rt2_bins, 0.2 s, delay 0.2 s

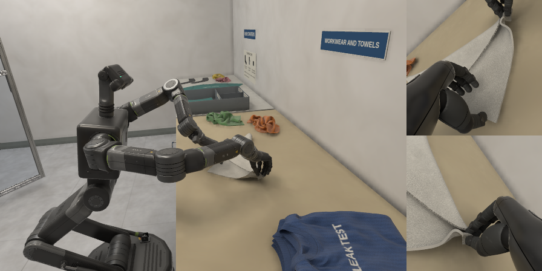R 706 -190 849, 12 8 -99, 81 56 14, 0, tips 15 37 125, 21 51 126, 4 52 126, -12 47 122, -28 49 109. L 531 -51 849, 5 1 -100, -100 -6 -5, 46, tips 14 -16 124, 22 -77 126, 4 -77 125, -13 -77 121, -27 -78 109. Base. Camera 371 -1199 1458, 9 92 -37, 99 -12 -6

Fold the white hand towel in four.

0 128 128 128 128 128 128 255 128 128 128 128 128 128 128 128 128 128 128 128 128 128 128 126 128 124 128 128 128 135 128 128 128 127 129 128 128 128 128 128 128 128 128 128 128 128 128 128
